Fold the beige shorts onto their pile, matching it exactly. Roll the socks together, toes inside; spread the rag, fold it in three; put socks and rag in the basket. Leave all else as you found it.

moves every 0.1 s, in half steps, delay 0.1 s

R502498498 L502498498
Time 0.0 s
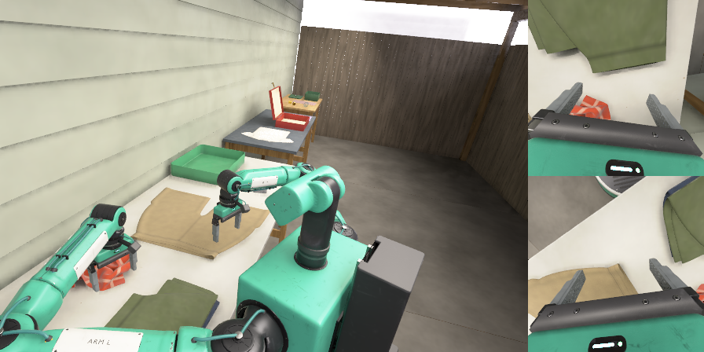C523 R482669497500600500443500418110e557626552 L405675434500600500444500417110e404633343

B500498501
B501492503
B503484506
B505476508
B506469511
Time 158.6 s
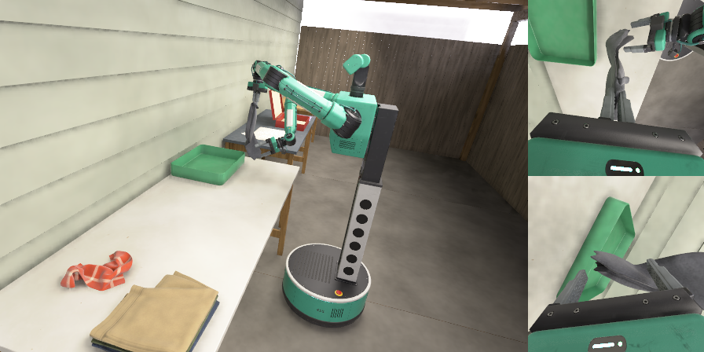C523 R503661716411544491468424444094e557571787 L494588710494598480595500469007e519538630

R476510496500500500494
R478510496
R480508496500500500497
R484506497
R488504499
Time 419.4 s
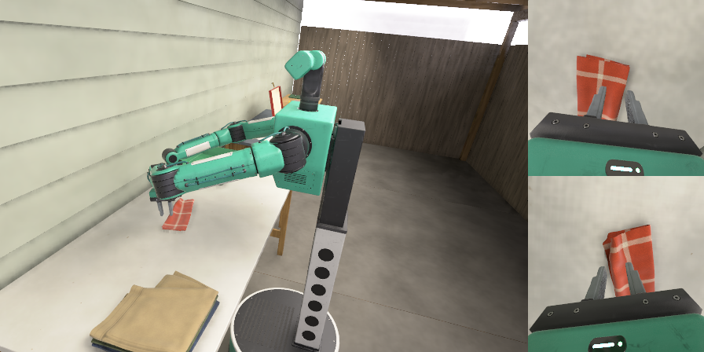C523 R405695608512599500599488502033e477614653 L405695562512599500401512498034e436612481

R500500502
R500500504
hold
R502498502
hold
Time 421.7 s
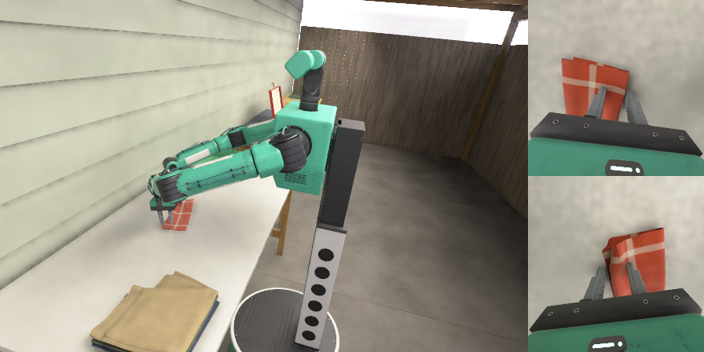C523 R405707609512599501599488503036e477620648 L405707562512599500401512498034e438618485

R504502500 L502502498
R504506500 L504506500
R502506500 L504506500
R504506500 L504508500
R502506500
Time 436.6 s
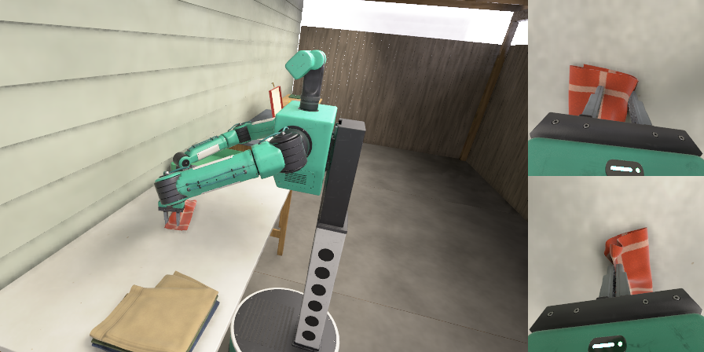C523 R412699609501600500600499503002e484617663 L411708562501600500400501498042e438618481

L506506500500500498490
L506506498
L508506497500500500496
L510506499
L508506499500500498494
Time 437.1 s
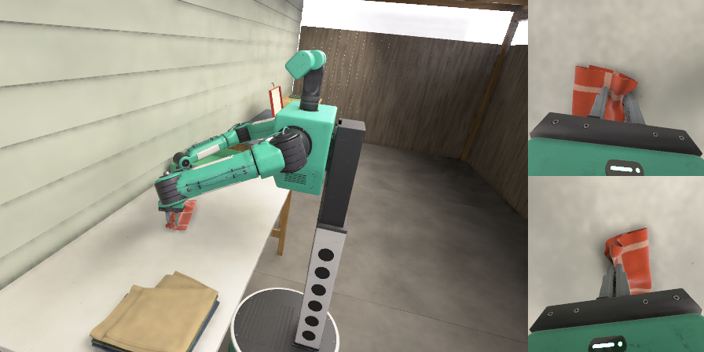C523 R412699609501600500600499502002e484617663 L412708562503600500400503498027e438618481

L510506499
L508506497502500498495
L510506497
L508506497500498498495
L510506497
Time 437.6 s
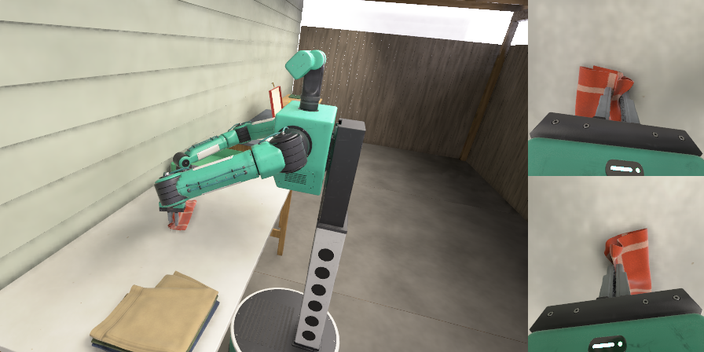C523 R412699609501600500600499502002e484617663 L414708563504600501400504498012e439618481

L508508499500500496496
L510506499
L510506499500500496495
L510506497500500496495
hold
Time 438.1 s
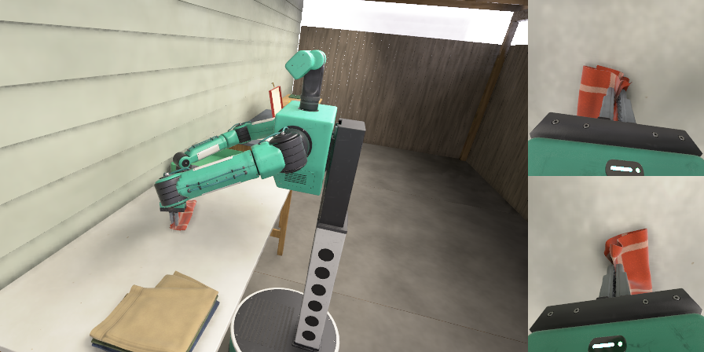C523 R412699609501600500600499503002e484617663 L415708563506600501400506497008e439619481

hold
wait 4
R502494500 L506500498
R504490500 L506496498500500500500
R508486499 L506488498500500502500
R510484499 L504480500500500504500
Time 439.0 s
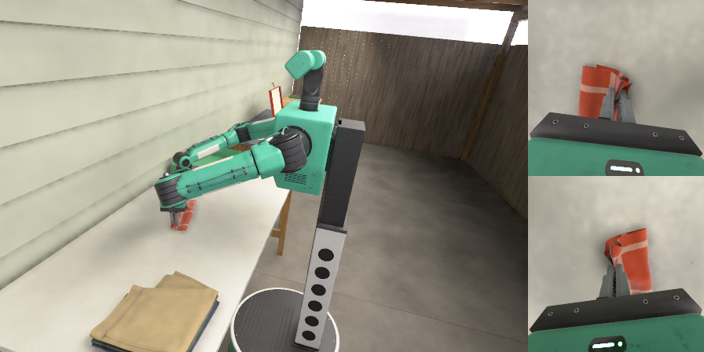C523 R413698609501600500600499503002e484617664 L415708562507600501400507498008e439618480

R510480499500500502500 L504476500498500506500
R512478499 L504474500498500506500
R512478501500502500500 L504472500500500506500
R512476501 L504468500500500506500
R512474501500502500500 L506466498500502504500
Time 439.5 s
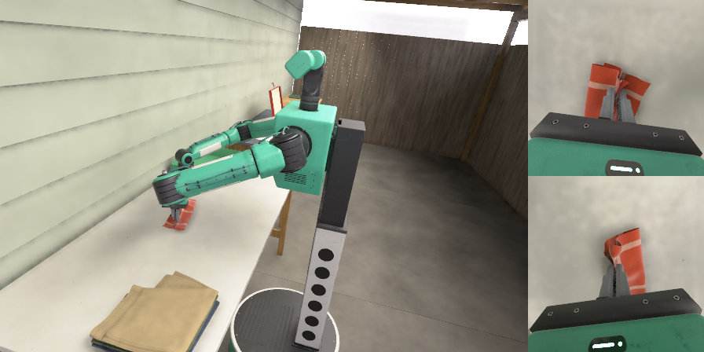C523 R415694609500600500600500502002e486615667 L416701562502600500400502497007e438615477

R512474501500502500500 L508464499
R512476501 L508462501500504500500
R510476501500502500500e498488506 L506462502
R510476501500504500500e501488508 L506464500498502500500
R510476501e498486506 L508464499498502500500
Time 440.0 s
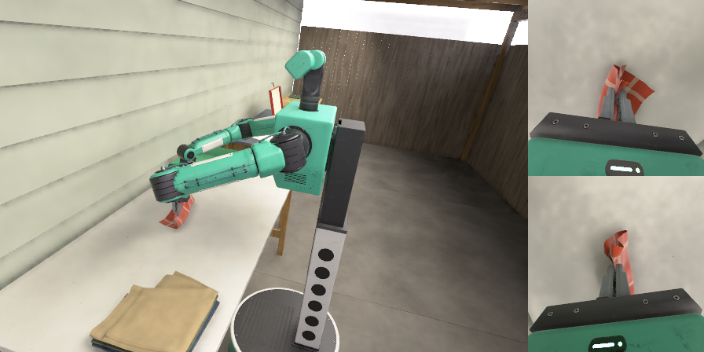C523 R417687609500600500600500500002e487611670 L417692563500600500400500500007e436611476

R510476501500502500500 L508466499500504500500
R508478501500502500500 L506468500
R508482501 L506472500500502500500e494482502
R506484502500502500500 L506474502500502500500
R506486502 L506478500500502500500
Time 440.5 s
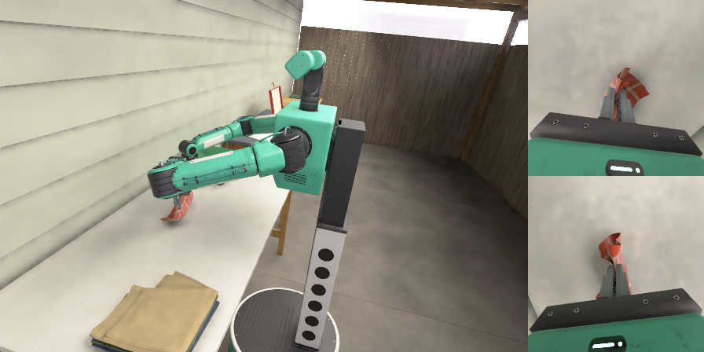C523 R419682610500600500600500498002e488609673 L419684563500600500400500502007e435606474

R506488500 L506484500
L504490498
hold
hold
hold
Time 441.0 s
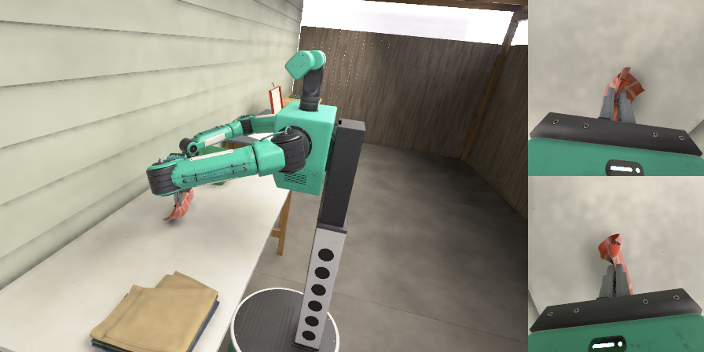C523 R420681610500600500600500497002e488608673 L419681563500600500400500503007e435605474

hold
L502498500
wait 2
R502492502500502500500 L500492502500502500500
R500484504 L498484502
R500476506500502500500 L496474504500502500500
R500472506500504500500 L495470506500504500500
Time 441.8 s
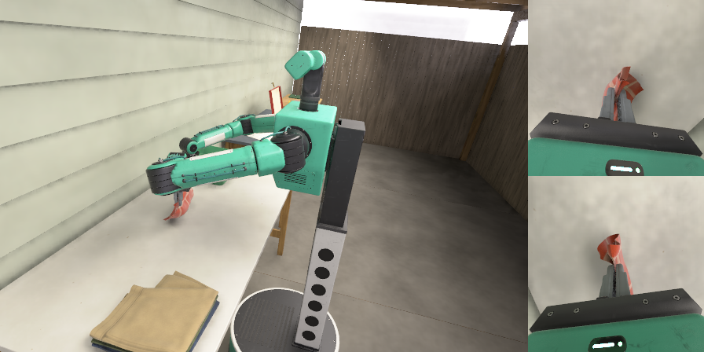C523 R420679610500600500600500497002e488607674 L419680563501600500400501503007e435604474

R501468508 L493466509500504500500
R499464510502504500500 L493462509500504500500
R499460510502504500500 L493458511500504500500
R499458510500504500500 L491456513500504500500
R499458512500504498500 L489456515500504502500
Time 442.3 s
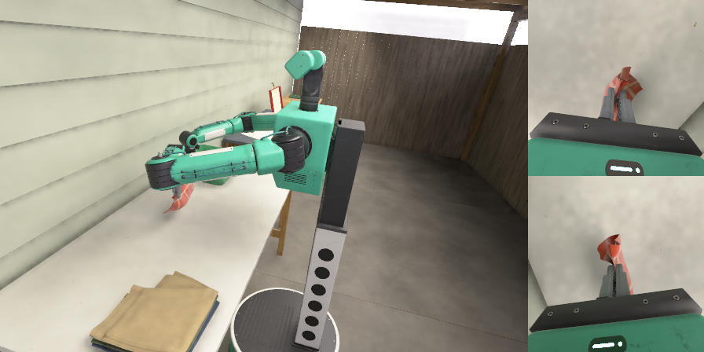C523 R419670613500600500600500493002e488603676 L416670566501600500400501507007e433599476

R497458516500506498500 L487456517500506502500
R495458518500506500500 L485458517500506500500
R495460518500506500500 L484458519500506500500e494476523
R494460521500506500500 L484460521500506500500
R492462523500508500500 L482462524500506500500
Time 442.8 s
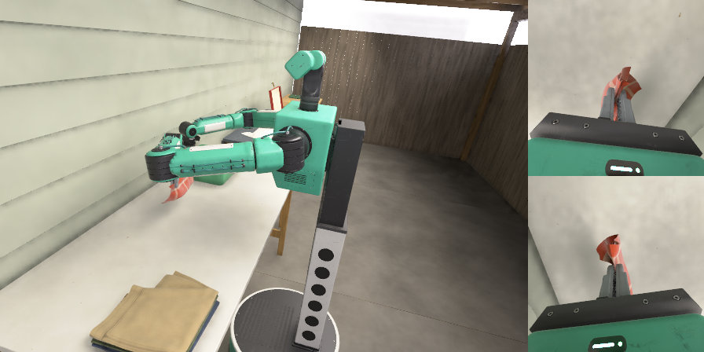C523 R418660617500600500599500488002e489598678 L412659571500600500401500512007e432593481

R492466523500508500500 L482466524500506500500
R492468523502506500500e500482504 L482466524500506500500
R492468523502506500500e498482502 L482470522500506500500
R494472521500506500500e498484502 L486474521500506502500
R493476519 L486476519500506502500
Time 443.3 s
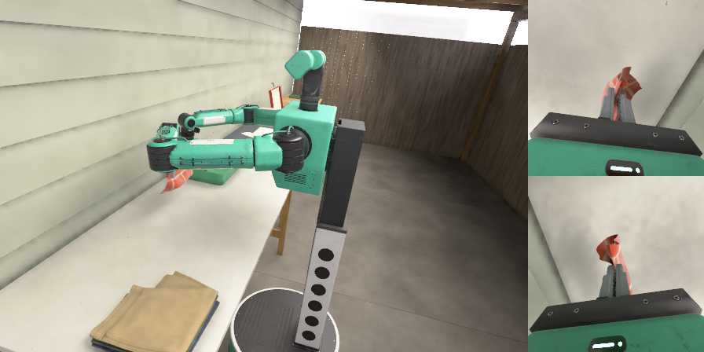C523 R415651623501600500598500482002e490594680 L407651577501600500402501517007e431590488

R493478517500504500500 L487478517
R497482512 L491482513500504500500
R499486508500504500500 L493488509
L496492504
R500496500
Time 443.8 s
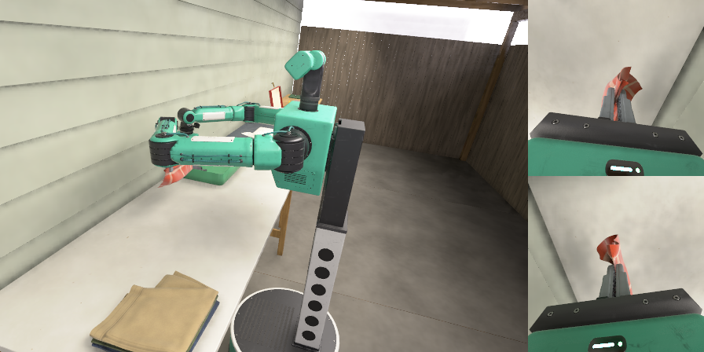C523 R413647627501600500598499479002e491592681 L404647582500600500402500521007e431588493

hold
hold
hold
hold
R504498498
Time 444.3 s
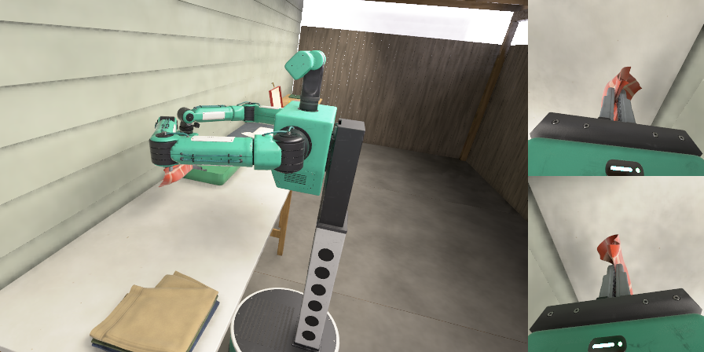C523 R413647627501600500598499479002e490592681 L404647582500600500402500521007e431588493

L502498496
hold
hold
hold
B500499500
B500495500
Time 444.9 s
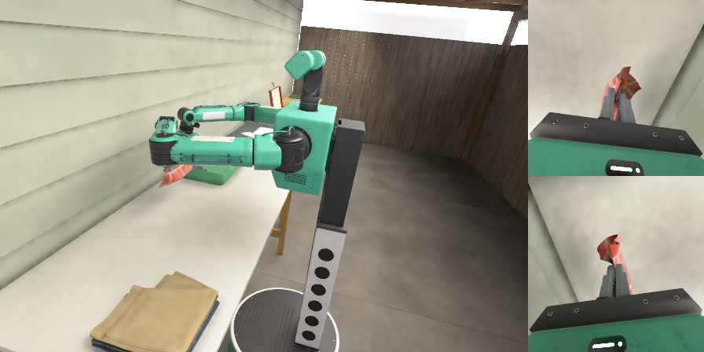C523 R413647627501600500598499479002e491592681 L404647581500600500402500521007e431588493

B499488500
B499480500
B499472500
R504498506500500502500 B499466500
B498458500
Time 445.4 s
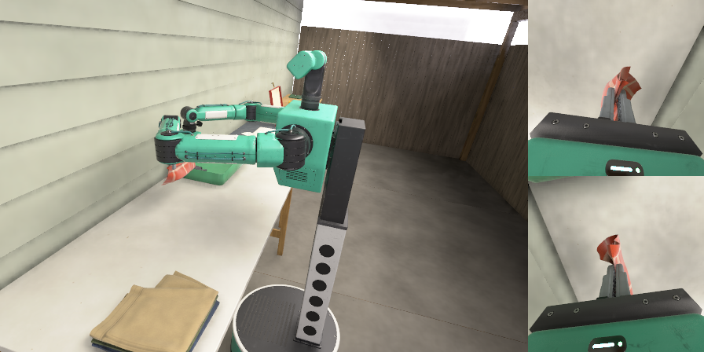C523 R417647638500600500598500479002e494592692 L407647592500600500402500521007e434588503

B497453500
L504498502 B497447500
B497442500
B497437500
B497434500
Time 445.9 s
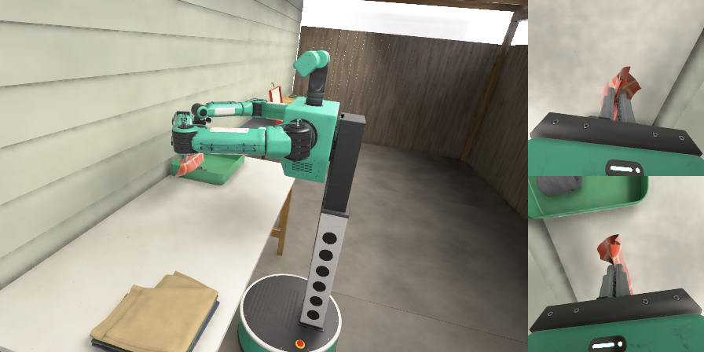C523 R425647665500600500598500479002e502592719 L415647619500600500402500521007e442588531

B497430500
B497427500
R504498502 B496426500
B496426500
B496426500
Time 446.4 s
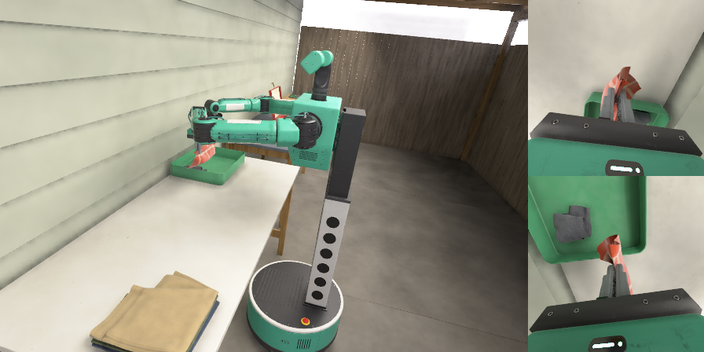C523 R436647702500600500598500479002e513592755 L426647656500600500402500521007e454588567

B497425500
B497427500
B497429500
B496433500
B497436500
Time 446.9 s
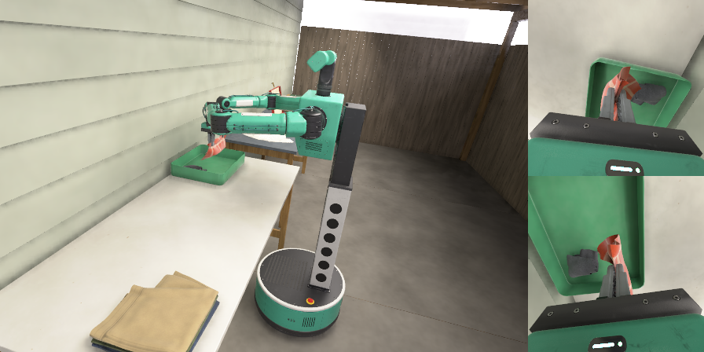C523 R447647738500600500598500479002e524592792 L437647692500600500402500521007e465588603

B497441501
B497446500
B497450500
B498456500
B499464500
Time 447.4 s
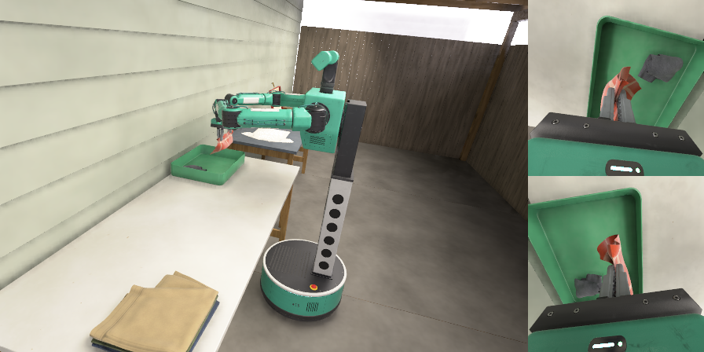C523 R455647764500600500598500479002e532592818 L446647718500600500402500520007e473588629

B499471500
B499478500
B499485500
B499492500
hold
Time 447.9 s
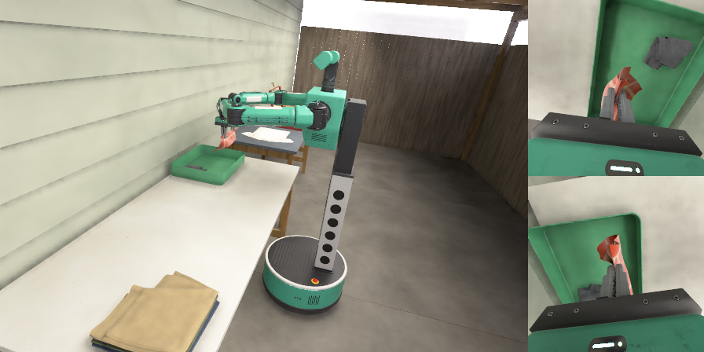C523 R458647774500600500598500479002e535592828 L449647728500600500402500520007e476588639

hold
L502498496
hold
hold
hold
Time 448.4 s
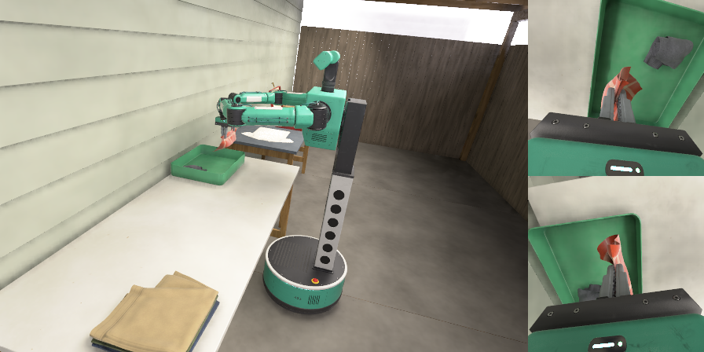C523 R458647774500600500598500479002e536592828 L449647728500600500402500520007e476588639

hold
hold
hold
R502502498 L502502496
R500506496 L502506496
R500510494 L500512494
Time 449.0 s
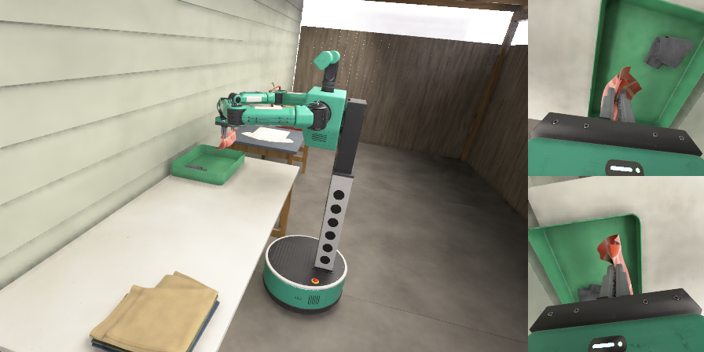C523 R458647774500600500598500479002e535592828 L449647728500600500402500520007e476588639

R500514494 L500514494
R499516492 L499516492
R497518492 L499516492
R497518492 L497520490
R497520492 L497522492
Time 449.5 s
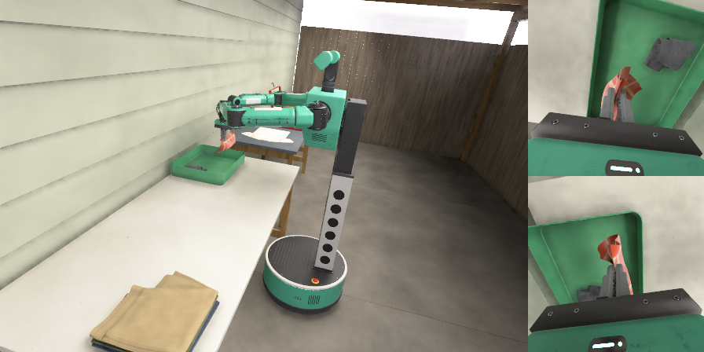C523 R457652772500600500598500479002e534595826 L448652726500600500402500520007e476591638

R497524490 L497524490
R497526490 L497524490
R497528490 L497526488
R497528490 L497528488
R497530488 L497532488
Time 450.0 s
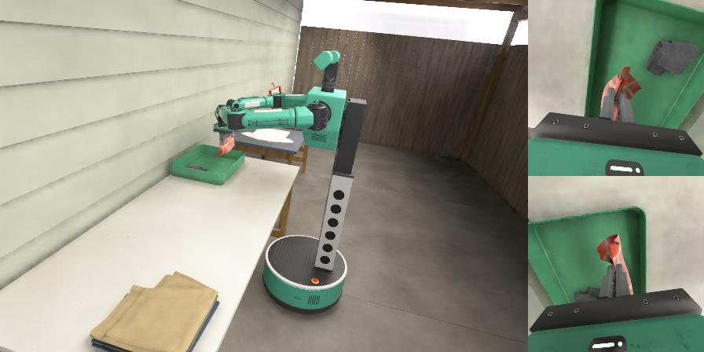C523 R456659770500600500598500479002e533599824 L447659724500600500402500521007e477595637

R495532488 L497532488
R495534490 L495532488
R495532490 L495532490e502512504
R497532490 L497534492
R499534492 L499534492
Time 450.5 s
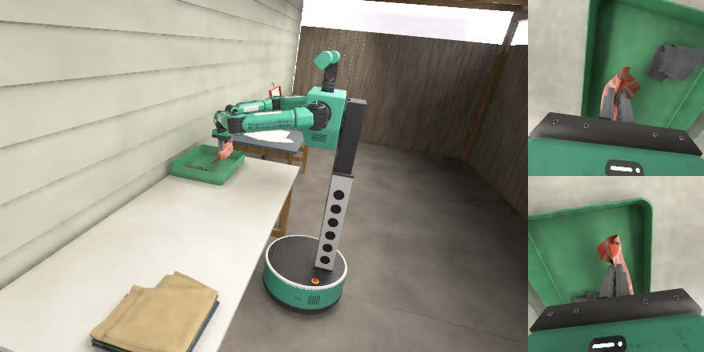C523 R454668768500600500598500479002e531603821 L445668722500600500402500520007e477599636

R502534496 L502534494
R506532498e497512492 L504532496
R508532499 L510532499
R510528503 L512530503
R514528505 L514528505
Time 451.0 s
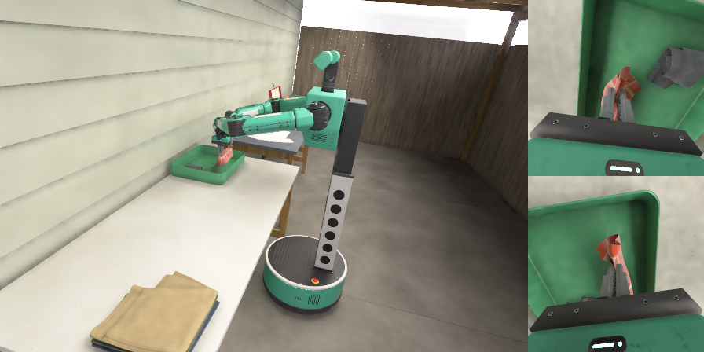C523 R455677767500600500598500479002e532607820 L446677721500600500402500520007e478604637

R517526507 L517526507
R519526508 L517524509
R517522511 L517522509
R517520509 L517520509
R517518507 L517518509
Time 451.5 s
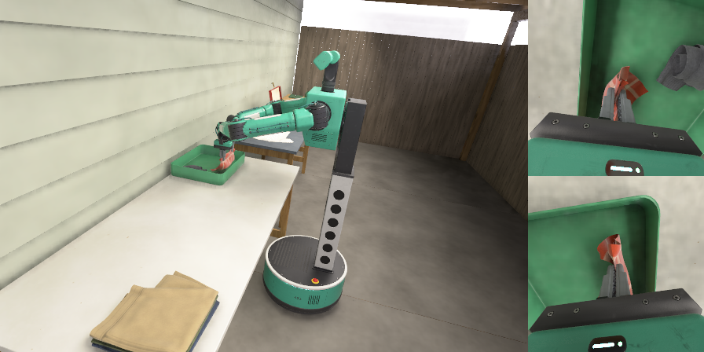C523 R459684769500600500598500479002e535610822 L449685723500600500402500520007e480608639

R517518507 L515516507
R515516509 L515516507
R513514507 L512514505
R510510505 L512512505e501502512
R510508503 L510508503
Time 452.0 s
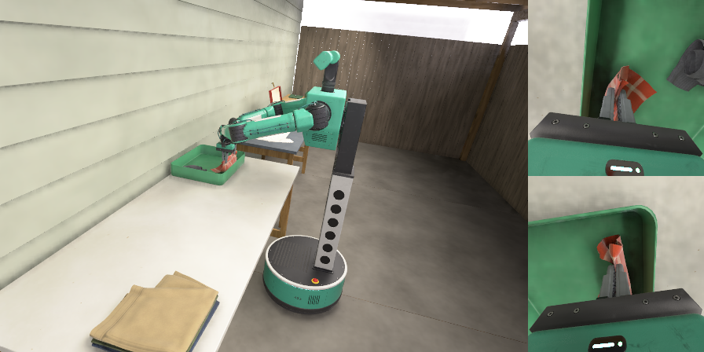C523 R462689772500600500598500479002e538612824 L452689726500600500402500520007e480610641

R508506503 L508506503
hold
hold
hold
hold
R502498500
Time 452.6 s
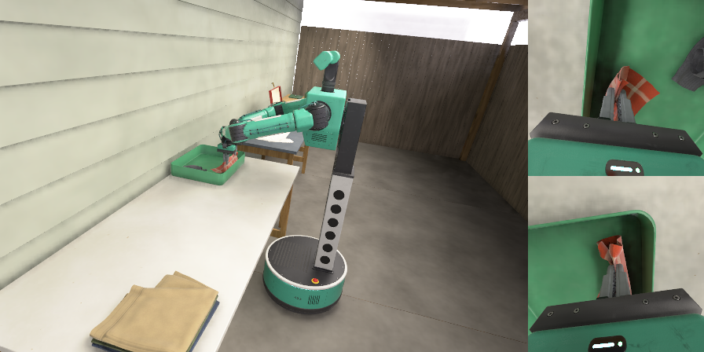C523 R463690772500600500598500479002e538613824 L454691726500600500402500520007e480610641

R498500500 L500496500
R494500502500500498500 L498496502
R488500505500500496500 L496494504
R485500507500500496500 L494494504
R482502505500500496500 L495494506
R483502507500500496500 L495494506500500498500
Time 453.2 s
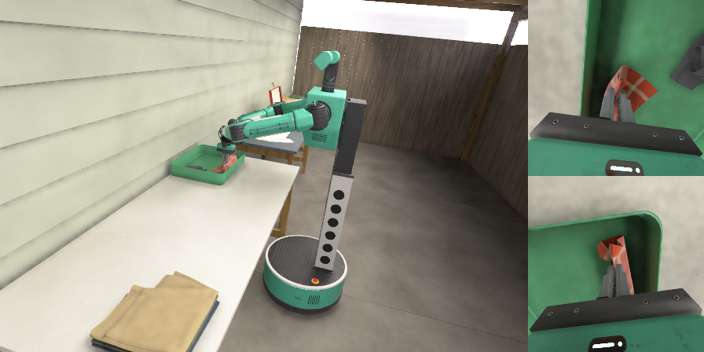C523 R460691774503600499598497479002e536613822 L452690728500600500402500520007e480610643

R479506510500500494500 L493494509
R479508510500500494500 L491496509500500498500
R479512508500500494500 L491498509500500498500
R479514508500500496500 L491500507500500496500
R479516508500500494500e473502462 L493502507
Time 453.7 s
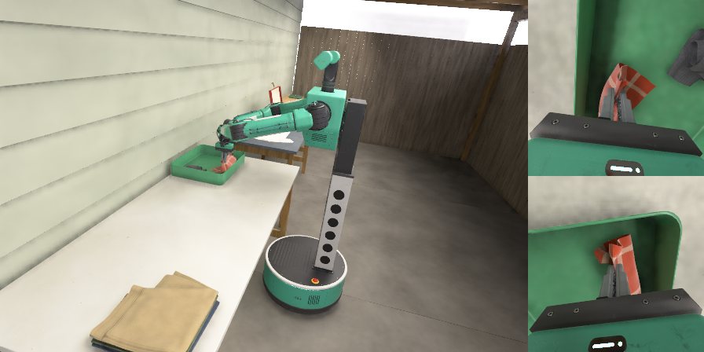C523 R454694776508600498598492480002e532614816 L450689730503600499402503520007e481610647

R478518506500500494500 L493504509500500498500
R480518506500500494500 L493504507500500496500
R484520505 L493504507
R484520505500500496500 L495504506500500498500
R486520505500500496500 L494502504500500498500
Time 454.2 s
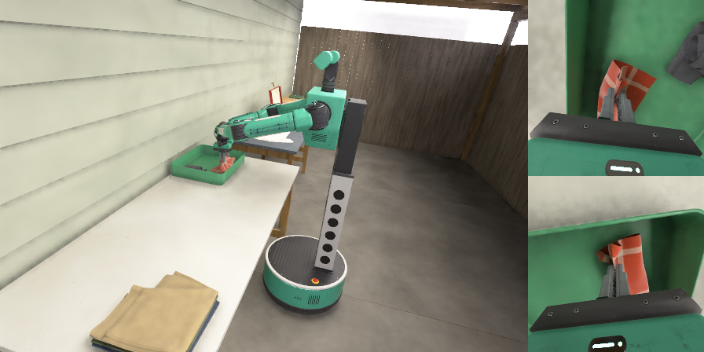C523 R449699778513599497597487480002e526616807 L447691733506600499402506520007e482611652

R490516503500500496500 L494502502500500498500
R492514503502500496500 L496502502500500498500
R494512502 L498502502
R496508502 L498500500
R500504502500500500500 L500498500500500500500
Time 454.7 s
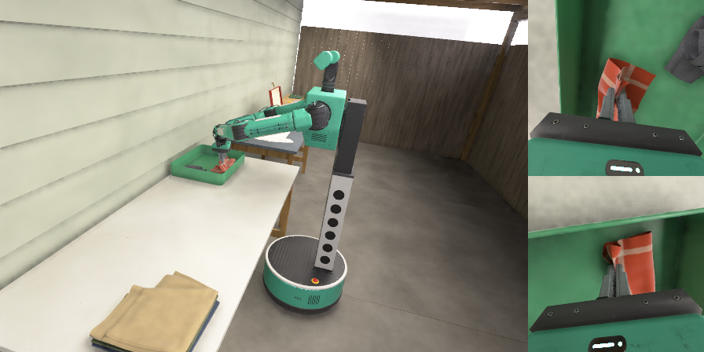C523 R446704779517599497597483480002e523618800 L446692734508600499402508520007e483612655

R502500500
L502496498
hold
hold
L504498498500500498500
L508500497498500496500
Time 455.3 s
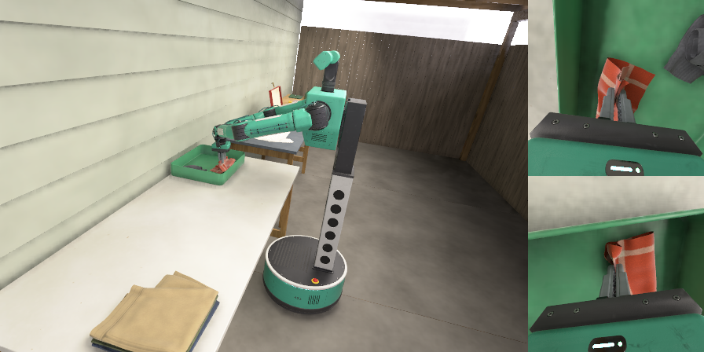C523 R445704779517599496597483480002e523618799 L445692734508600499402508520007e483612655

L510502497498500494500
L510504497498500494500
L512506497499500492500
L512506497499500490500
R504498500 L510508495497500490500
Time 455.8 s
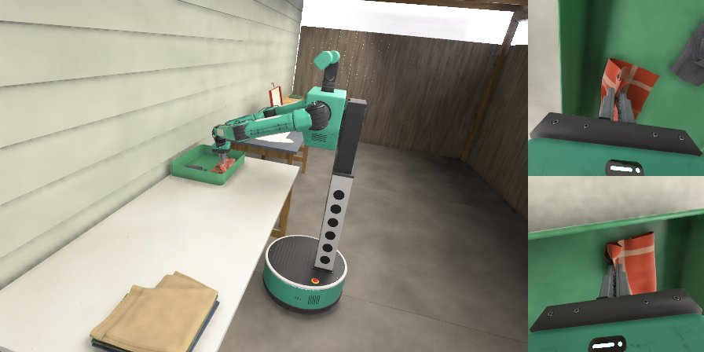C523 R445704779517599497597483480002e523618799 L448694734514599497403514520007e484614657

L506510496497500490500
L502512496497500492500
L496514496499500492500
L490518497500500494500
L488518497500500496500
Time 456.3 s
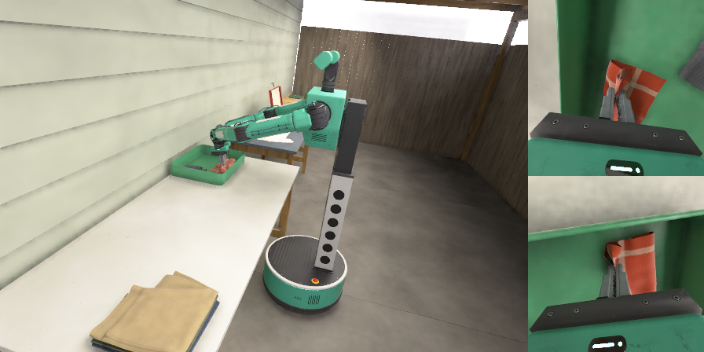C523 R446704779517599497597483480002e523618799 L447698733522597495405523519007e486616663

L484518495
R504498498 L480518496
L480516498500502504500
R504500500500502502500 L482512499500502506500
L484508497501500508500
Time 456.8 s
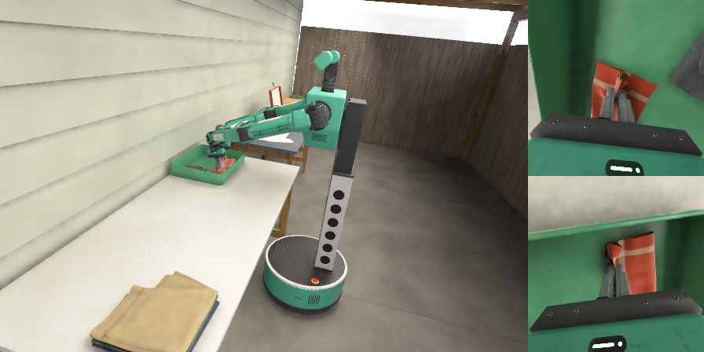C523 R446705779517599497597483480002e524618800 L442703733523597495405523520007e490618672

L488506497501500508500
L490504495503500508500
L494504497502500506500
L496502496500500506500
L498502498500500504500
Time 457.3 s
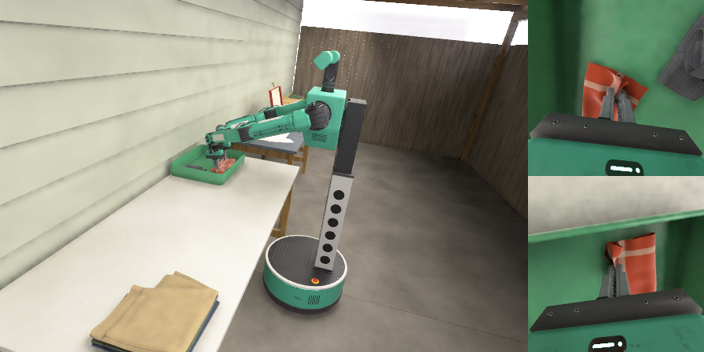C523 R446705779516599497597484480002e524618800 L438705733517598496404517520007e490618672

hold
hold
hold
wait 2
L504496496
hold
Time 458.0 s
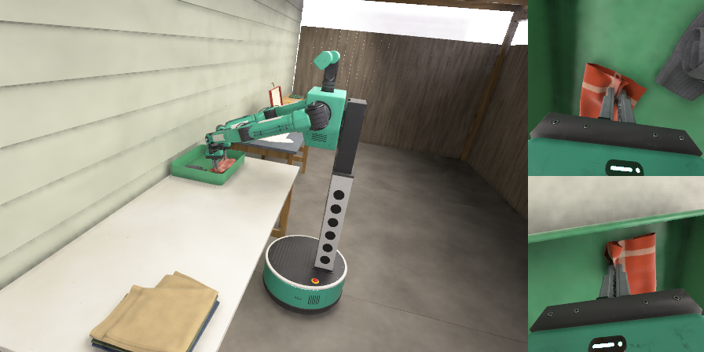C523 R446705779516599497597484480002e524618800 L438705733516599496403516520007e490618672

hold
L504498498
hold
R502498498502500500511 L504498498500500502509
R498498498502500504500 L500498498500500506500
R494498498503498510518 L496498498503500510516
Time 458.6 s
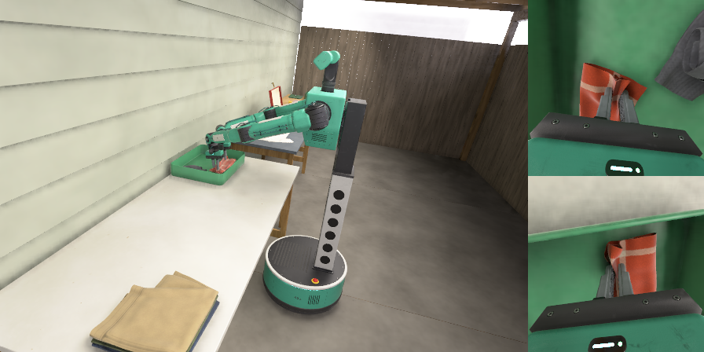C523 R445705779515599497597485480013e524618800 L437705733514599497403515520016e490619671

R490496503503498514500 L492496499503500514500
R488496503503500518513 L490494501503500516514
R486496503504500520500 L486494501503500518500e493490487
R488496501503500518500 L486496503505500518500
L490496501503500512500
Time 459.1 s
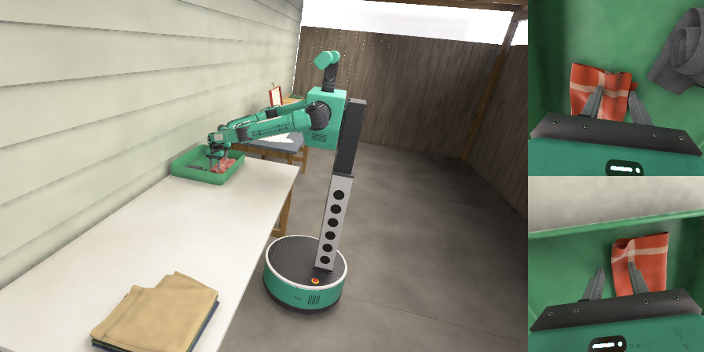C523 R441705780500600501598500480040e527618806 L434705734500600500402500520044e487617664

R500498498500500504500
hold
hold
R502492498500500502500 L504492498502500502500
R500486498 L502488498
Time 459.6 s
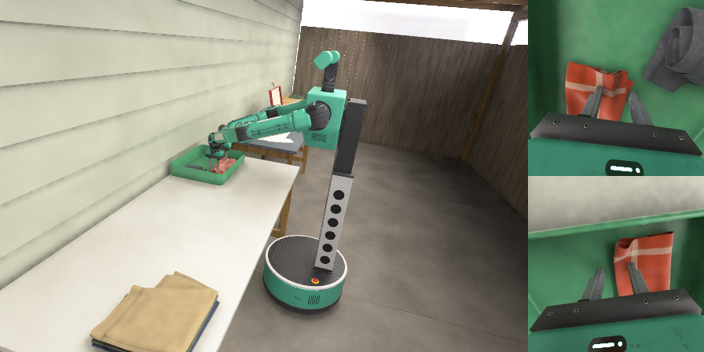C523 R441704780498600501598502480040e527618806 L433705734498600500402498520044e486617663

R500480498500500502500 L502482498
R502478498500500504500 L502480498500500502500
R506476500 L504476498502502504500
R510474499500500504490 L506476498502502504489
R516476501500500506500e508486523 L509476493500500504500
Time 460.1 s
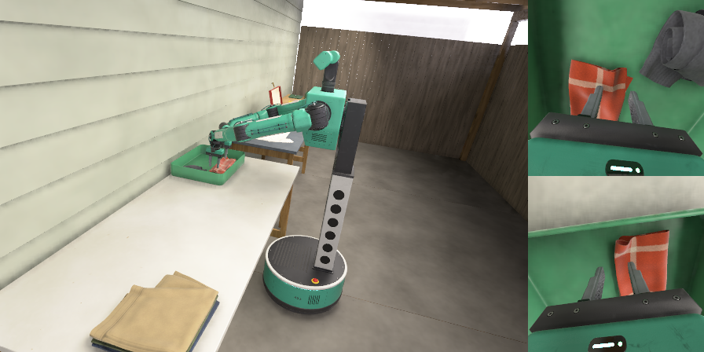C523 R442699780495600501598505480030e529616811 L433700734495600502402495521038e484614659

R522480504500500506486 L515480491500500506479
R529484506500500504500 L521486488502500506500
R535490505502500504496 L525490484502500506495
R537496507502500506500 L525496482500500506500
R535504507500500506500 L523502484500500506500
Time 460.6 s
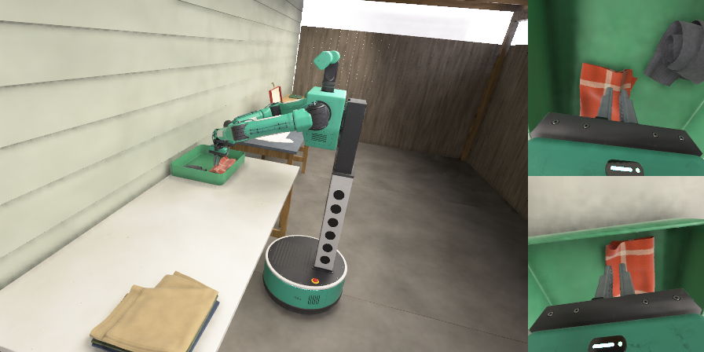C523 R449696782490599502597510480012e535613820 L438697731490599502403489521012e482612650

R531512506500500504500 L521510486502500504500
R524516502500500502500 L519516490502500502500e501506492
R518520501500500502500 L513522493500500502500
R512522497500500502500 L510522497500500502500
R508524495500500502500 L508522497
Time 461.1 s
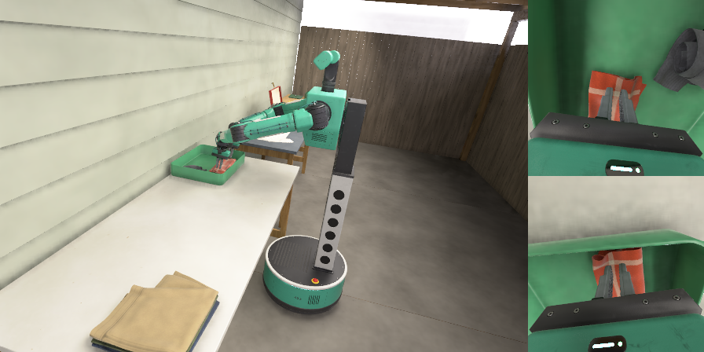C523 R454701783487599502597513480012e539615824 L442702729487599503403487521012e482614647

R506522496 L506520498
R504518496 L504518498500500502500
R502514496500500502500 L502512500
L502506498
hold
